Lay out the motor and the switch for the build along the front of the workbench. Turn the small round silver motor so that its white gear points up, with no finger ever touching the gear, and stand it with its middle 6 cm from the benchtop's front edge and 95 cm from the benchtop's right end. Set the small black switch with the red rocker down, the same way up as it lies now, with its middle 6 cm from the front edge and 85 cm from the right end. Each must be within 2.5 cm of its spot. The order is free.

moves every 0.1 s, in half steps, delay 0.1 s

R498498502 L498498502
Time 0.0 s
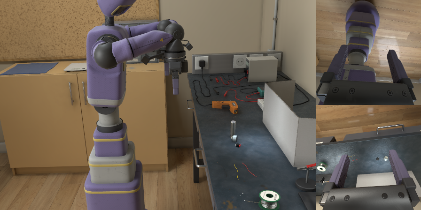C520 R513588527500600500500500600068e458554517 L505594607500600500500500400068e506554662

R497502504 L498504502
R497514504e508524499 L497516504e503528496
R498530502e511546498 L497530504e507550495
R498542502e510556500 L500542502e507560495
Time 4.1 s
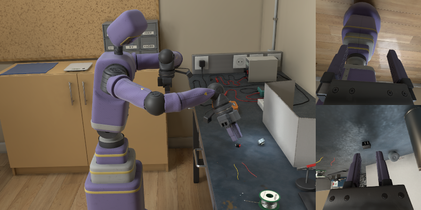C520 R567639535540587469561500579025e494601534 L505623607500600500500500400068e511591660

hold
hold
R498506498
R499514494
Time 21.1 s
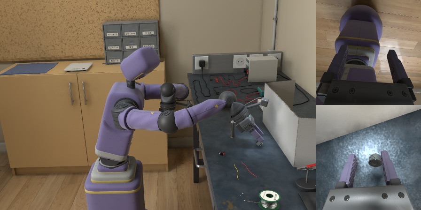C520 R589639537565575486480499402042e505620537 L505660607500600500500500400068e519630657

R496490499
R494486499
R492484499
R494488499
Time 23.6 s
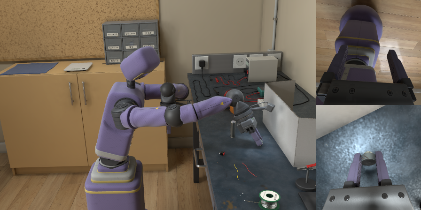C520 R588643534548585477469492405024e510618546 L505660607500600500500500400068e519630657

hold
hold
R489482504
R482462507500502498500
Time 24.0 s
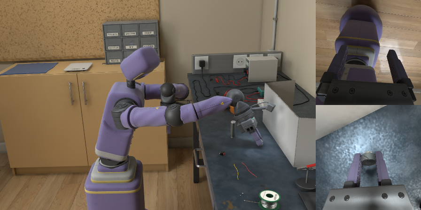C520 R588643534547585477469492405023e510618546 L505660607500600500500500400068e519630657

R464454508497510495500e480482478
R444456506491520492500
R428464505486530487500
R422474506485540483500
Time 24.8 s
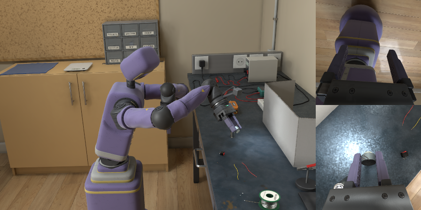C520 R567631536546570446434487426024e499614533 L505660607500600500500500400068e519630657

R459512515481546482500e520496522
R462516520483546483500e519470532
R464516520483546481500e518446546
R462514518481546480500e518442556
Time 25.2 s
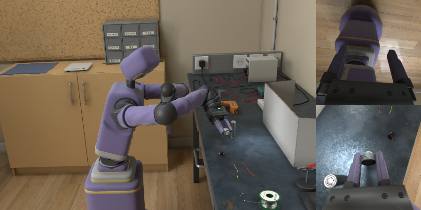C520 R558634539533555423411490455024e502612537 L505660607500600500500500400068e519630657

R465510514483542483500e520454560
R470508511488534486500e519470554
R482504507493520493500e512484535
R491500505498508498500
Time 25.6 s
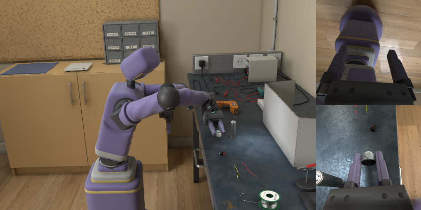C520 R551637542513541410401500486024e505601548 L505660607500600500500500400068e519631657

hold
hold
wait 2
R500498502
R500498500
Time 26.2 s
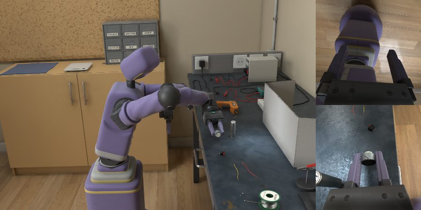C520 R551637542511541409401500488024e505600549 L505660607500600500500500400068e519630657

hold
R498498502
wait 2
R498514502
R499526504
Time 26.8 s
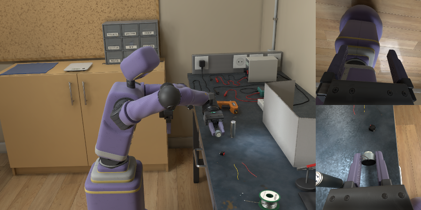C520 R551637542511541409401500488024e505601549 L505660607500600500500500400068e519630657

R499522504
R498512502
R496506501
R496502501500500500513
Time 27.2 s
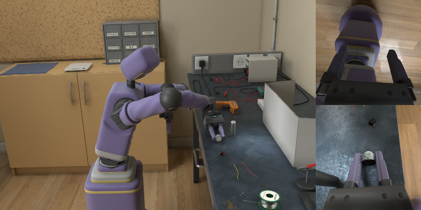C520 R551642543511541409401500487024e507603550 L505660607500600500500500400068e519630657

R498500502
hold
hold
hold
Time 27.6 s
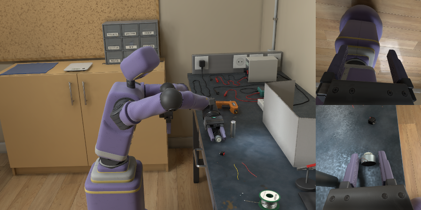C520 R551642543511541409401500487036e507603550 L505660607500600500500500400068e519630657

hold
hold
R498496502516500501512
R499496504532500504500
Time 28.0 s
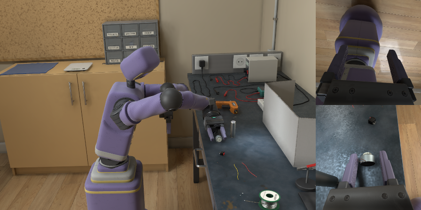C520 R551642543511541409401500487037e507603550 L505660607500600500500500400068e519630657

R499496504544500506500
R497496504550498507500
R498496502552498505500
R498496502552500505500
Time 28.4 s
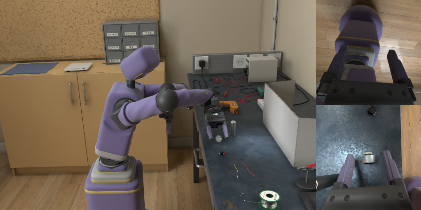C520 R552642543510563423401500487049e503603544 L505660607500600500500500400068e519630657

R497496504550500507500
R497496504550500507500
R497498504552500505500
R498498502552500505500e494510489
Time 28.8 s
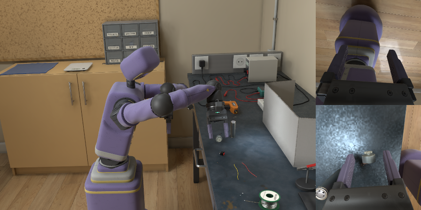C520 R552641543505590457401500487049e499604538 L505660607500600500500500400068e519630657

R498498502552500505500
R497498504550500507500
R496500501550500507500
R496502501552500505500
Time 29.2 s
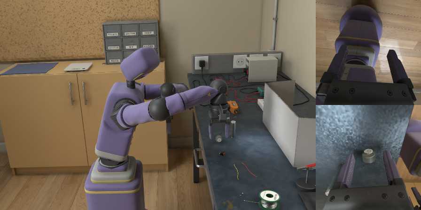C520 R552641543501600496401500487049e497607535 L505660607500600500500500400068e519631657

R496504501552500505500
R496502501550500507500
R498502502546500506500
R495502503538500505500
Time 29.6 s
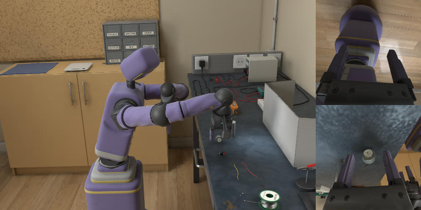C520 R552642543496594535401500487049e500612534 L505660607500600500500500400068e519631657

R493500505520500502500
R493500503506500501500
hold
hold
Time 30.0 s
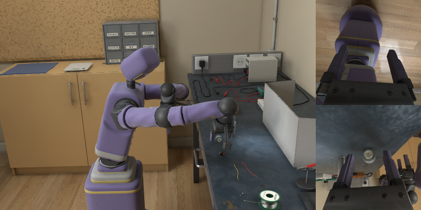C520 R552642543494586551401501487049e503614537 L505660607500600500500500400068e519631657

R492504509498502500486
R492506513
R492506511
R495506507
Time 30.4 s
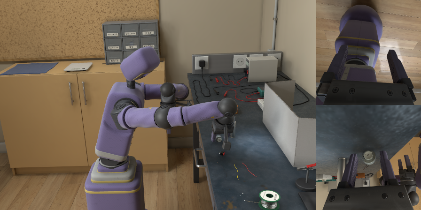C520 R552643544494586551401500487035e502615535 L505660607500600500500500400068e519631657

hold
hold
R493498505500500500486
hold
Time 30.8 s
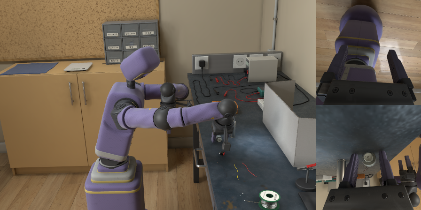C520 R552644544494586551401500488035e501615535 L505660607500600500500500400068e519631657

hold
hold
R495500503500500500495
hold
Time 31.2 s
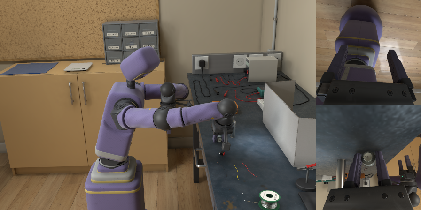C520 R552644544494586551401500487024e501615535 L505660607500600500500500400068e519631657

hold
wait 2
R496490501480500496500
R496484499460500495500e491470503
R496482501446498493500
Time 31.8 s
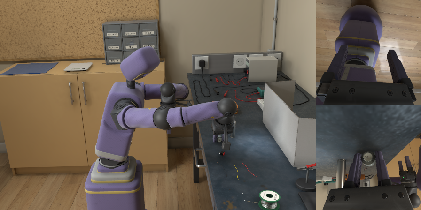C520 R552643544494589546401500487024e500614534 L505660607500600500500500400068e519631657

R494486501441498491500
R496490501437498491500
R496492499437498491500
R498494500437498491500
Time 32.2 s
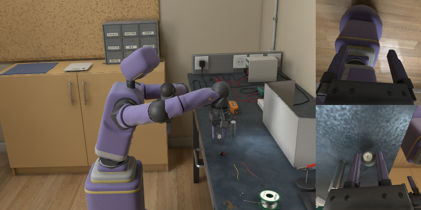C520 R552641544499599510401500486024e497608534 L505660607500600500500500400068e519631657

R498496500437498491500
R496496501437498491500e515480527
R496496501437498491500
R498496500437498491500
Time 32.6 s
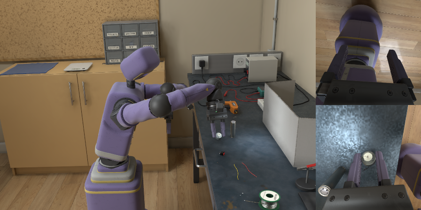C520 R552640543507592462401501485024e498603538 L505660607500600500500500400068e519630657

R498498500439498491500
R498498502446498493500
R497496504456500494500
R497496504474500495500
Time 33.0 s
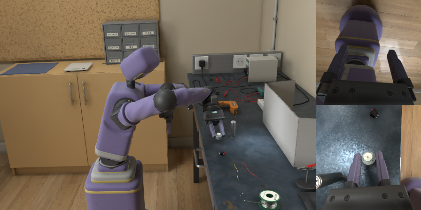C520 R552640543514561422402500482024e502602544 L505660607500600500500500400068e519630657

hold
hold
hold
hold
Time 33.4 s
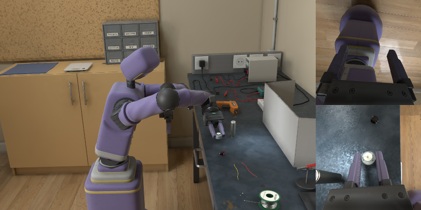C520 R552639543515551415402500482024e504602546 L505660607500600500500500400068e519630657

R496512501
R498522500
R498520500e509506508
R498512502
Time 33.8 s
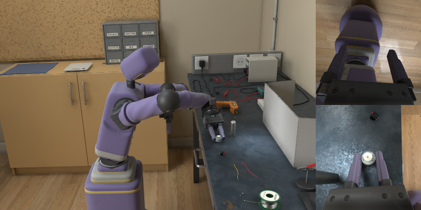C520 R552643543515551415402500483024e504603546 L505660607500600500500500400068e519630657

R497504504
hold
R498502502
hold
R498502502502500502511
hold
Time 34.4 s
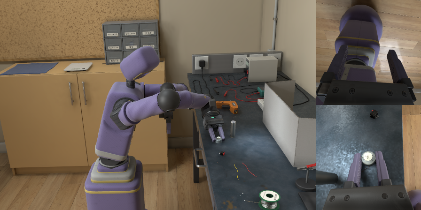C520 R552643543515551415402500483024e505603546 L505660607500600500500500400068e519630657

hold
hold
R498498502
R497484506
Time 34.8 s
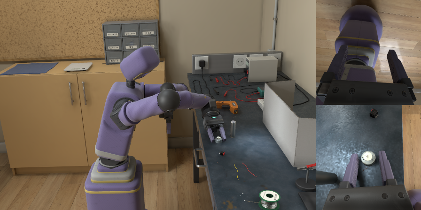C520 R552644543515551415402500483034e505603546 L505660607500600500500500400068e519630657

R496464511
R491444519500496498500
R488432524500490498500
R483424527500484500500
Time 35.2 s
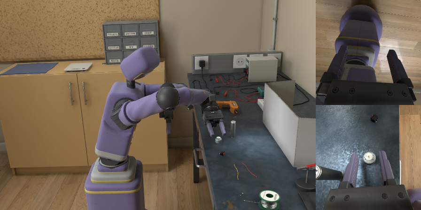C520 R551637545516552416402500481035e503600547 L505660607500600500500500400068e519630657

R481422529500480500500
R484436523498482500500
R489458518498486500500
R494478511
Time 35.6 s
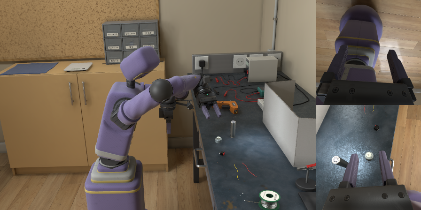C520 R548623550526552419405500470035e498593547 L505660607500600500500500400068e519630657

hold
hold
hold
R496498501
hold
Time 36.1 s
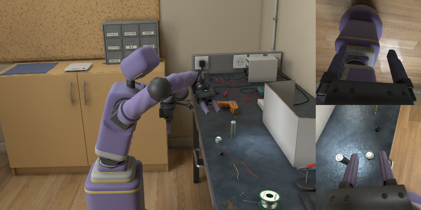C520 R547619552530551419406500466035e497592547 L505660607500600500500500400068e519630657

hold
hold
hold
hold
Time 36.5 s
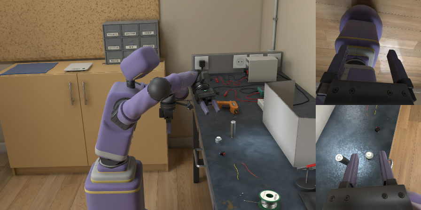C520 R547619552530551419406500466035e497592547 L505660607500600500500500400068e519630657

hold
hold
hold
hold
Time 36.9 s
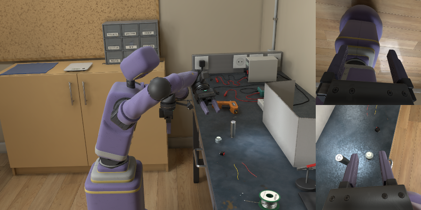C520 R547619552530551419406500466035e497592547 L505660607500600500500500400068e519630657

done
